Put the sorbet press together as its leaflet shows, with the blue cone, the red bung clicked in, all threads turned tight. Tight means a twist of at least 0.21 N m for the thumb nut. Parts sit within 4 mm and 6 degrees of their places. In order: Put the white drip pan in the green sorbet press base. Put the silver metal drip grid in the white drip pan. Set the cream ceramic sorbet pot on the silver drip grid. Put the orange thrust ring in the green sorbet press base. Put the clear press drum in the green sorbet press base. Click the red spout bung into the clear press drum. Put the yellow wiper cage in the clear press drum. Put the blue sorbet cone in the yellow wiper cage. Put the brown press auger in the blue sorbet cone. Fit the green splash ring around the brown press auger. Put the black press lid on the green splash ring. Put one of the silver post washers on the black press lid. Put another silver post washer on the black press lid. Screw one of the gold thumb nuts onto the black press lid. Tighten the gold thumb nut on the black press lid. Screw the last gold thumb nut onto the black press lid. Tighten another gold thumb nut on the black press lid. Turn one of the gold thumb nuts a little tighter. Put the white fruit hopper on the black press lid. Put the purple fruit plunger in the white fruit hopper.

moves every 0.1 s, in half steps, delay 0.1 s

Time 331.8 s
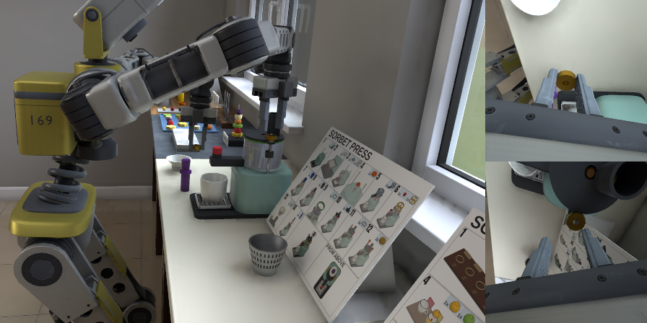C518 R522566520500600500569500572047e499513453 L472599586499598483600500499027e411543637

R495500475500412500500 L571420482500494500500
R495500475500412500500 L571422479500494500500
R495502475500412500500 L572424476500494500500
R495502475500412500500 L572426471500492500500
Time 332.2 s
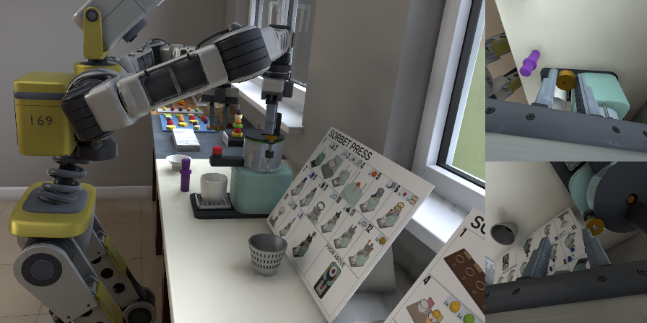C518 R521566515500600500508500600047e500516446 L488582582500598482600501503027e427535633

R495502475498412501500 L575430465500490497500e567452462
R495502475498412501500 L576442454500488497500
R495500475500412500500 L575456443500486500500
R497502474500412500500 L570476431500486500500
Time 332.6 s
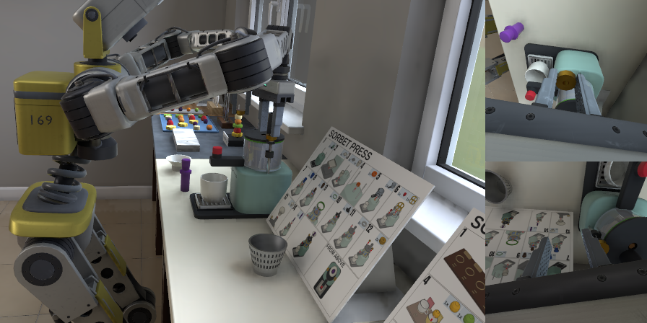C518 R520566509500600500444500583047e501520441 L505567572501598483599501512027e443525625

R498502476500410500500e499510477 L560492426500486497500
R496504477500410500500 L539508447500488497500
R494504477500412500500 L519518473
R494504477498412501500 L508514491499498498500
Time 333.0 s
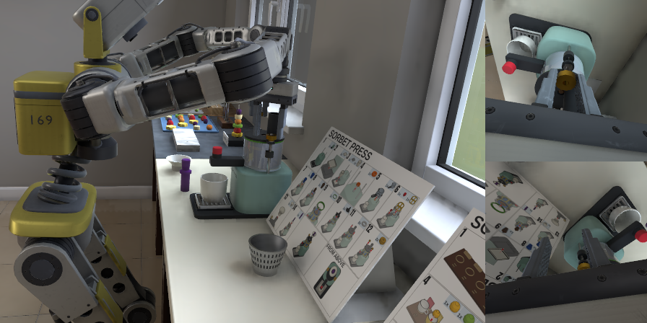C518 R519567504500600500404500528047e501523436 L515566559503599483598500521027e457521613

R495504475498412501500
R495504475501412502500
R495504475500412500500
R496506477500412500500
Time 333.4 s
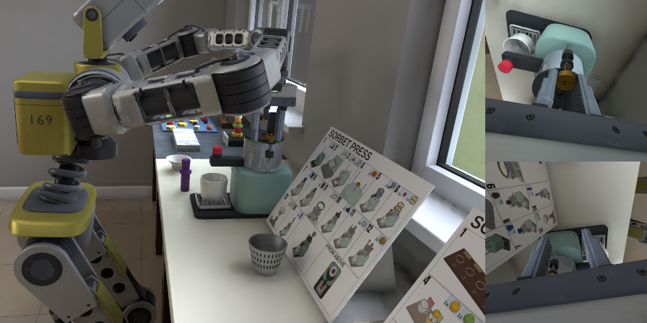C518 R518567498500600500408500462047e501528430 L516568558504598483598500521027e458521613

R496506477498412501500e495510478
R497506474498412501500
R495504475500412500500 L500500500
R495506475500412500500e492508478
